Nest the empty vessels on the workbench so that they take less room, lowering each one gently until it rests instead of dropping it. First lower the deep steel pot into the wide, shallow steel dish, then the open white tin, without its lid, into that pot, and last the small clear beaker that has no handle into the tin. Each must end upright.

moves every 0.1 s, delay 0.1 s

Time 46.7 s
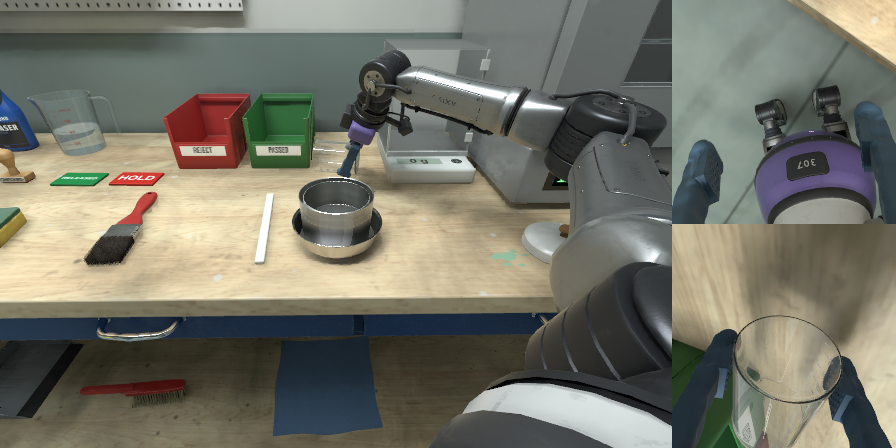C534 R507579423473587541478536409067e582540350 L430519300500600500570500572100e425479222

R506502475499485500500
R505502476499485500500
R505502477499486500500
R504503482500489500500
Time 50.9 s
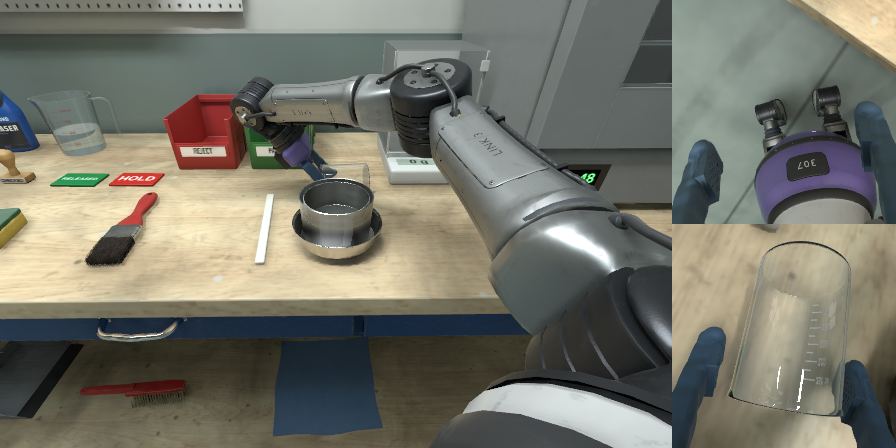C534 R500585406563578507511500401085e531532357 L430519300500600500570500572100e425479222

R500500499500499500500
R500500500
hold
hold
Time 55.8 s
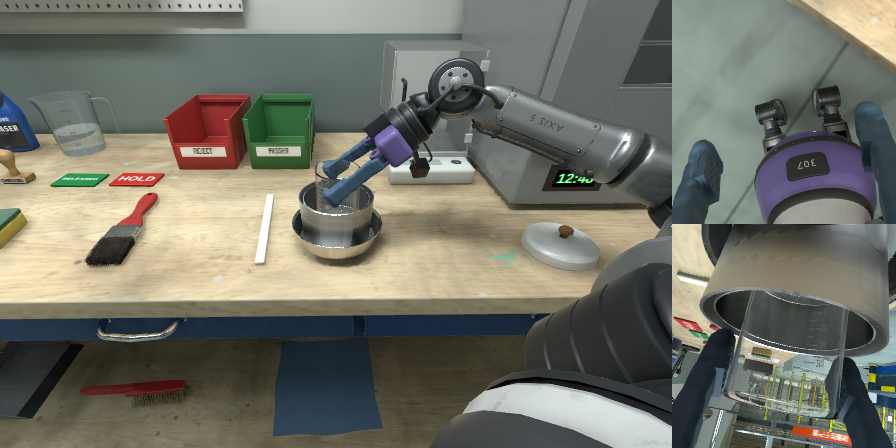C534 R498564366422563497504500400072e608550330 L430519300500600500570500572100e424479222

Re500504500
R500504500
hold
hold
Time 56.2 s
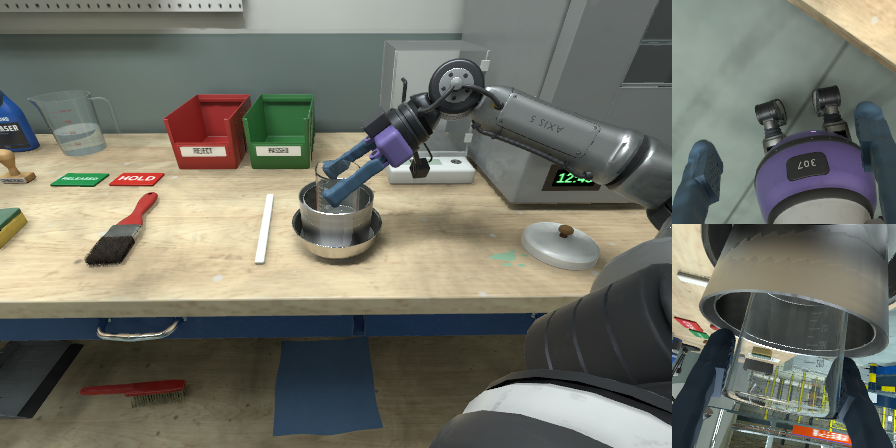C534 R498564366422563497504500400072e608551330 L430519300500600500570500572100e425479222

R500502500500500500516
R500501500500500500528
R500500500
hold
hold
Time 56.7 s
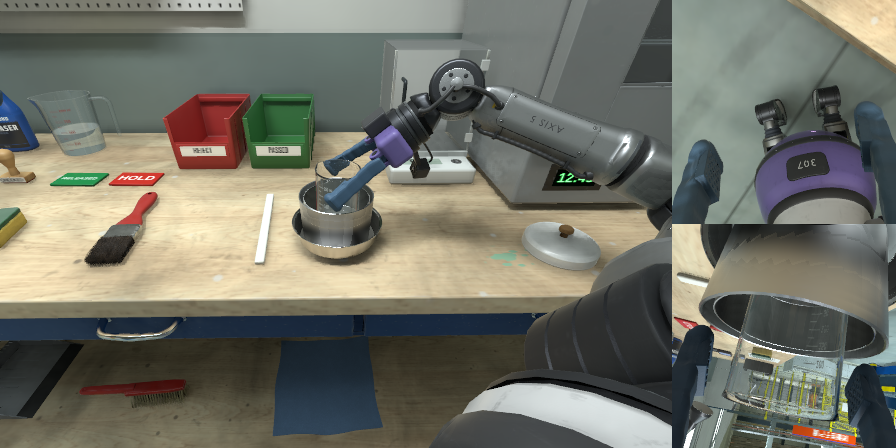C534 R498564366422563497504500400100e608551329 L430519300500600500570500572100e425479222

R500498500
R500489500
R501478500
R508471501
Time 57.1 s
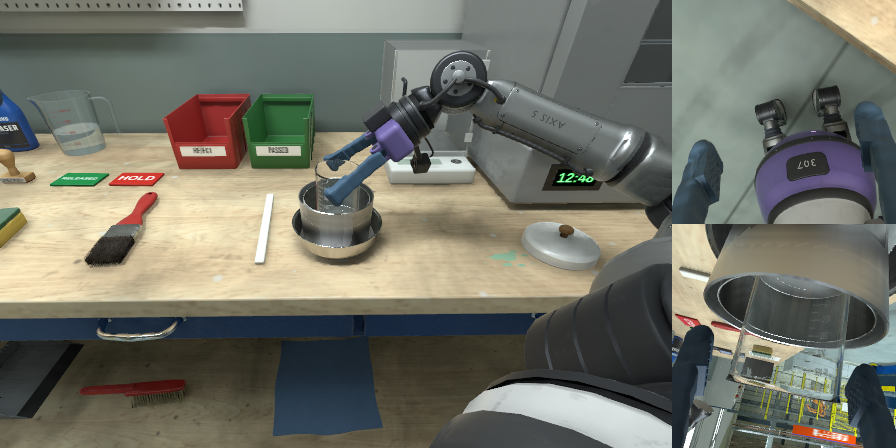C534 R498560366422563497504500400100e607551330 L430519300500600500570500572100e425479222

R516469501
R529473502
R540478502
R544482502e509513487
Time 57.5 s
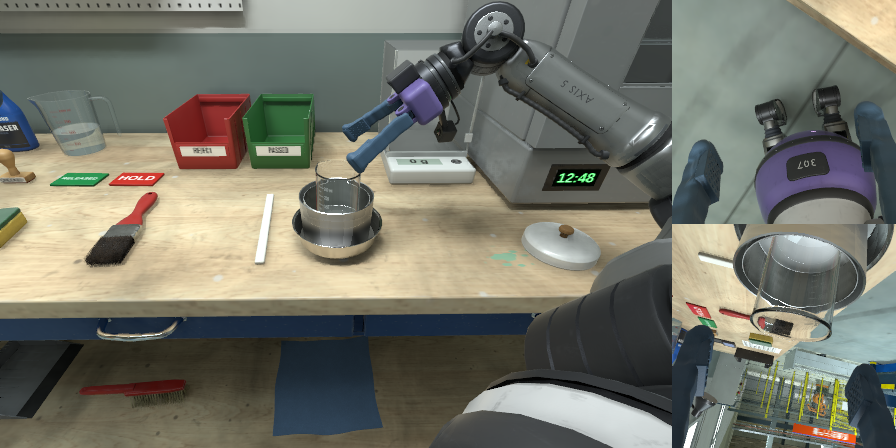C534 R508548367422563497504500400100e608551329 L430519300500600500570500572100e425479222

R541485501e506512490
R531489501
R521493501
R510497501
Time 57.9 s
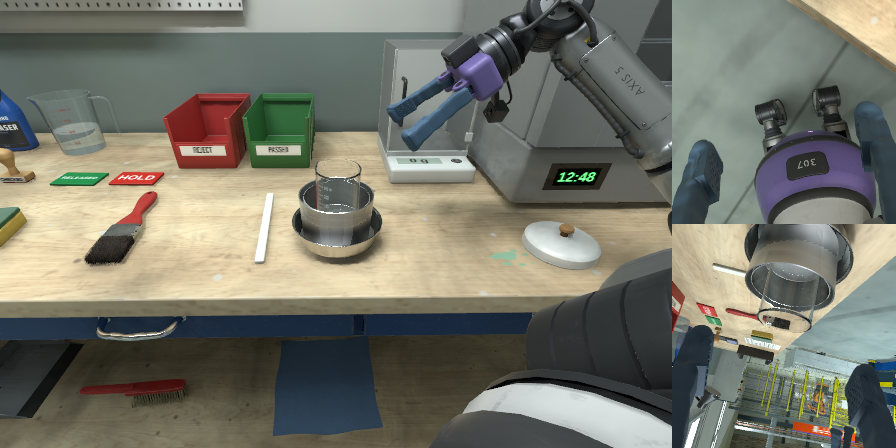C534 R524541367422563497504500400100e611556324 L430518300500600500570500572100e425479222

hold
hold
hold
hold
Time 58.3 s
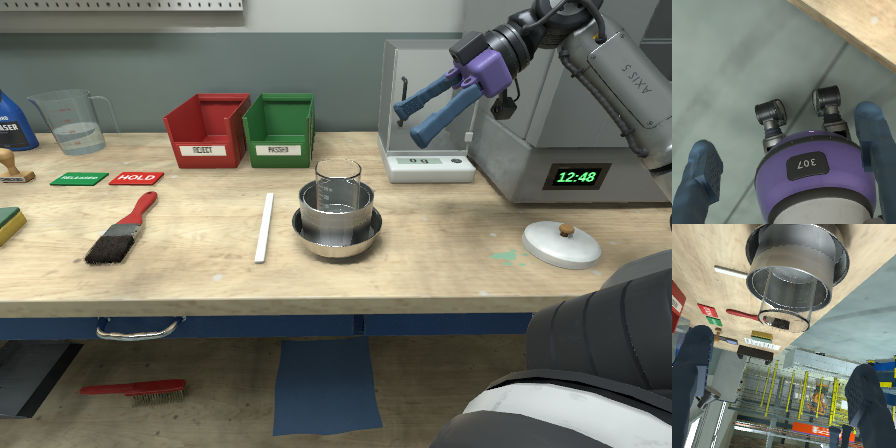C534 R525541367422563497504500400100e612556324 L430519300500600500570500572100e425479222

R500500500
hold
hold
hold
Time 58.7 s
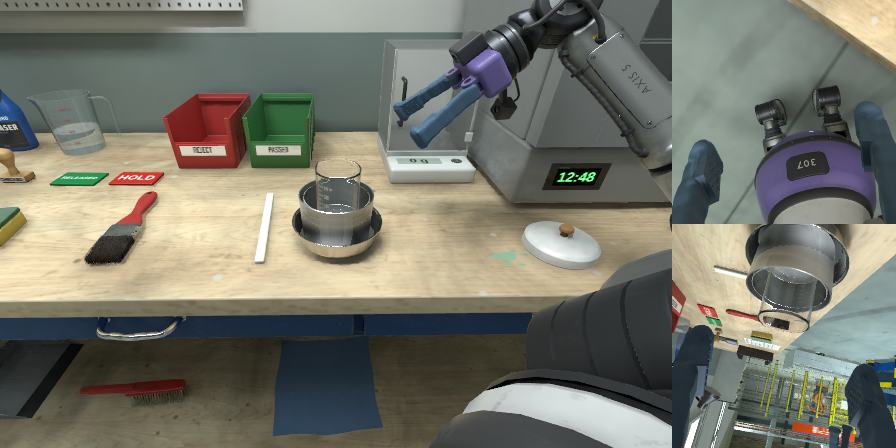C534 R525541367422563497504500400100e612556324 L430519300500600500570500572100e425479222

done
